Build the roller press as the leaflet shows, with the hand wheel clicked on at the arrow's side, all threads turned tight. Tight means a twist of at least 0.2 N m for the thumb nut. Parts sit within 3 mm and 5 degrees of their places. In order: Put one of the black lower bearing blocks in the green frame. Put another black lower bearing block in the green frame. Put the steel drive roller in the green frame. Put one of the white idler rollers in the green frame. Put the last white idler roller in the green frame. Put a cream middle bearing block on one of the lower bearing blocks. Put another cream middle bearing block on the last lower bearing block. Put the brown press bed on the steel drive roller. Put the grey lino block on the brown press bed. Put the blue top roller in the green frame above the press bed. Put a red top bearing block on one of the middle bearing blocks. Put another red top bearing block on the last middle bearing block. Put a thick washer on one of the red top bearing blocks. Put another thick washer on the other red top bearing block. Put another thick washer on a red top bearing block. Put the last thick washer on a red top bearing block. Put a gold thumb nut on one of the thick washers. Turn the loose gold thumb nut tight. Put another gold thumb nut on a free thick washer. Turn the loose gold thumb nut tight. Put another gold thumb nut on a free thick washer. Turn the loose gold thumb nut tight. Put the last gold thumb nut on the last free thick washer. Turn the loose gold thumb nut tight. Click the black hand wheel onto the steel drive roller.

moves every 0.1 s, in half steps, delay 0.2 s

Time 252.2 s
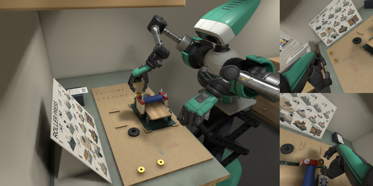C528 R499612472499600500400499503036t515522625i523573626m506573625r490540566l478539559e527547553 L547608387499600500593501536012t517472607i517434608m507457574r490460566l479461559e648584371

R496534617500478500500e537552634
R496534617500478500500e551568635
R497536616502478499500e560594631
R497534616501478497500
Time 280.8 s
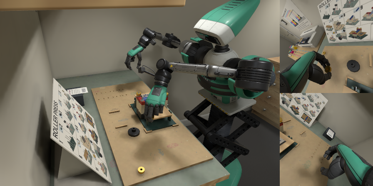C528 R492607534501600501406501467032t515524624i524571625m506571625r490541566l479539559e558583612 L513620417500600501541500591018t515470624i524436625m506437625r490458556l478458551e586557389

L481464599500440500500e444470624
L481468597500440500500e448494622
L480472591500444500500e453516609
L485492563500464500500e466528569
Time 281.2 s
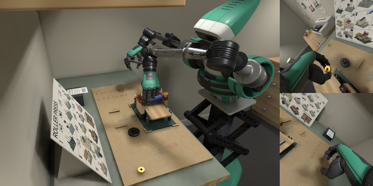C528 R492607534500600501406501467032t515524624i524571625m506571625r490541566l479539559e558583612 L508612440500600500493500600018t515470624i524436625m506437625r490458556l478458551e571550413

L495510528502484499500
L500514504
hold
hold
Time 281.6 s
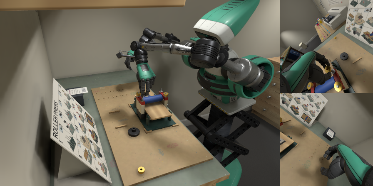C528 R492608534501600501406501467032t515524624i524571625m506571625r490541566l479539559e558583612 L505610454501600500466500594018t515470624i524436625m506437625r490458556l478458551e563554429

hold
hold
L500502500499500503500
L498504501
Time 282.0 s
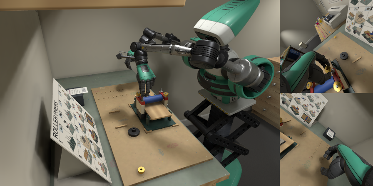C528 R492607534500600501406501467032t515524624i524571625m506571625r490541566l479539559e558583612 L505610454501600500465500594018t515470624i524436625m506437625r490458556l478458551e563554428

L498506501
L500508500
L500510500e497512493
L500510500
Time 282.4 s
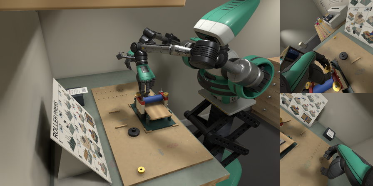C528 R492607534501600501406501467032t515524624i524571625m506571625r490541566l479539559e558583612 L504611454499600500465500594018t515470624i524436625m506437625r490458556l478458551e563555429

L502508499
L502508499
L500510500
L500510500
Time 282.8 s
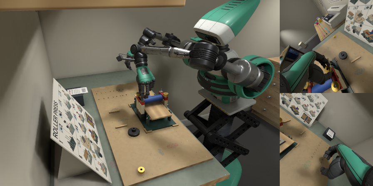C528 R492607534501600501406501467032t515524624i524571625m506571625r490541566l479539559e558583612 L504613454499600500465500594018t515470624i524436625m506437625r490458556l478458551e562557428

L500510500
L500508500
L500510500
L500498500
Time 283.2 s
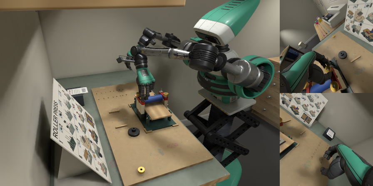C528 R492607534501600501406501467032t515524624i524571625m506571625r490541566l479539559e558583612 L504616454499600500465500594018t515470624i524436625m506437625r490458556l478458551e562558427

L500498500
hold
hold
hold
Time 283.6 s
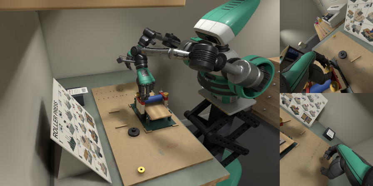C528 R492607534501600501406501467032t515524624i524571625m506571625r490541566l479539559e558583612 L504616454499600500465500594018t515470624i524436625m506437625r490458556l478458551e562558427

hold
L500500500500542500500t502488497i498507498m500506498e517468488
L499500498499584498500t503478492i497512495m499510495r500500501l500500501
L501498497499606498500t504471489i497516494m499514494e540456442
L502500499500608500500t503471488r500499500
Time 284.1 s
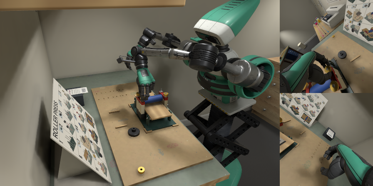C528 R492607534501600501406501467032t515524624i524571625m506571625r490541566l479539559e558583612 L504616454500600500475500597018t515470624i524436625m506437625r490458556l478458551e563556427

L500500500500608500500t503469487i498517494m500513494l501500499
L500498500500608500500
L499500498500608500500t502470488
L499500498502606499500t502472489i498516494m500511495e551522411
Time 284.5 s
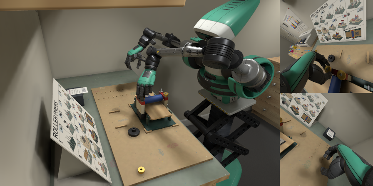C528 R492607534501600501406501467032t515524624i524571625m506571625r490541566l479539559e558583612 L504616454500600500549500587016t516469624i523437625m505439624r490457557l478458552e571549413

L500500500502606499500t501475490i499514495m500510496
L502500499500608500500t501477492i499513496m500508497e549534427
L502500499500604500500t501479493i499512496m500508497
L500500500500600500500t501482494i498511497m500507497
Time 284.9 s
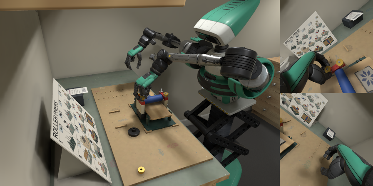C528 R492607534500600501406501467032t515524624i524571625m506571625r490541566l479539559e558583612 L504616454501600500593500538016t516469624i523437625m506439624r490457556l478458551e581554395

L500502500502596499500t500484495i498510497m500507497
L500500500502596499500t500485495m500506497
L500500500503574501500t500492498i499505499m500503499e490562487
L500500500503538501500t501500500i501500500m500501500
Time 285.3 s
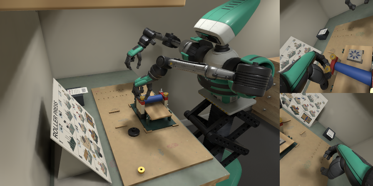C528 R492607534501600501406501467032t515524624i524571625m506571625r490541566l479539559e558583612 L504616453500600499594499466017t515469624i524437625m506438625r490457556l478458551e587563385

L500500500500510500500t501500500i500499500m500499500
Lt500501500i500498500m500498500
L503500501500476500500t500501500i500498500m500498500
L502500499500440500500t500502500i500497500m500497500
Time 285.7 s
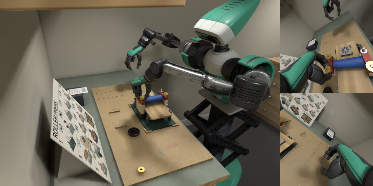C528 R492607534501600501406501467032t515524624i524571625m506571625r490541566l479539559e558583612 L504616453500600500572500430020t516471624i524436626m506437625r490457556l478458551e586571383

L503500501500414500500t500505500i500496500m500495500r500502503l500501503
L501500502500402500500t499504500i500497500r500501503
L501498502498398501500r500502507l501502506e477444542
L499498503498396501500l501501504
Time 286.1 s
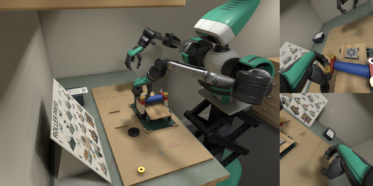C528 R492607534501600501406501467032t515524624i524571625m506571625r490541566l479539559e558583612 L505616453501600500591499460025t516474624i524432626m506433625r490457557l478459551e587566384

L498498501498394501500r500500504l500500503
L498500501498392501500r500500502l500500502e447466579
L498498501498392501500r500500502
L501496502497392499500t500499500l501501502
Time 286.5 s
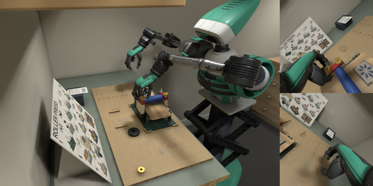C528 R492607534501600501406501467032t515524624i524571625m506571625r490541566l479539559e558583612 L505616454500600501598500522030t515476624i524431626m506431625r490459563l479460557e581557394

L501498502499392498500e449498589
L501500502497392499500r500501501
L501498502497406499500
L501498502499444498500
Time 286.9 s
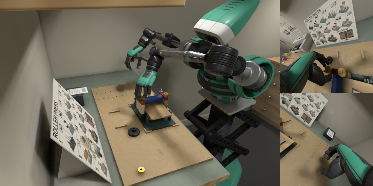C528 R492607534500600501406501467032t515524624i524571625m506571625r490541566l479539559e558583612 L504616454500600501547499588030t515476624i524431626m506431625r490459565l479461559e570554411

hold
hold
hold
L508502483
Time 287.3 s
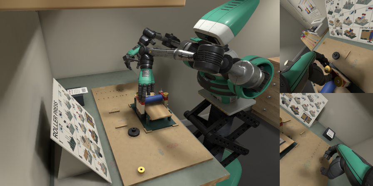C528 R492607534501600501406501467032t515524624i524571625m506571625r490541566l479539559e558583612 L504616454500600500504500600030t515475624i524431626m506431625r490460566l479461559e564556420

L515502468
L513502464e517490469
L508500468
L501500471t500492499
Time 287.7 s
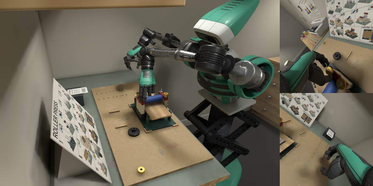C528 R492607534501600501406501467032t515524624i524571625m506571625r490541566l479539559e558583612 L506616451500600500505500600033t515479625i524431626m506431625r490460566l479461559e566556417

L493502473t502489499
L482502479t505488499
L477500486t508488499
L473500498t510491499
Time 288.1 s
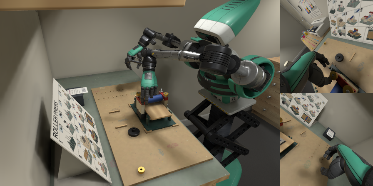C528 R493607534500600501406501467032t515524624i524571625m506571625r490541566l479539559e558583612 L507616446500600500505500600036t509482625i524431626m506431625r490460566l479461559e568555413

L476502510500498500500t509497500
L482502519t506501501
L492500523t503504501
L501500523t501507501
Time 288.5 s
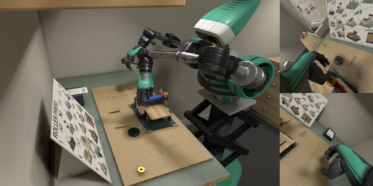C528 R492607534501600501406501467032t515524624i524571625m506571625r490541566l479539559e558583612 L502616445500600500504500600022t517467623i524431626m506431625r490460566l479461559e566556415

L509500520t498507501
L516500517t496510502
L523500512t493511502
L526500504t491511502
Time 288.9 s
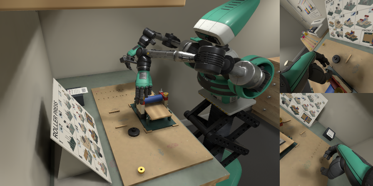C528 R492607534501600501406501467032t515524624i524571625m506571625r490541566l479539559e558583612 L501616448500600500504500600021t522467623i524431626m506431625r490460566l479461559e565557418

L529500496t489509501
L524500485t488504500
L516500476t487497499
L503500472t490492499
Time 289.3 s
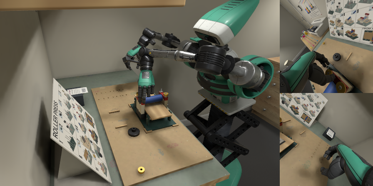C528 R492607535501600501406501467032t515524624i524571625m506571625r490541566l479539559e558583612 L505617450500600500504500600037t522483625i524431626m506431625r490460566l479461559e566556416

L493498475t494489499e507494491
L485498480t500488499
L479498487t504489499
L477500497t508490499
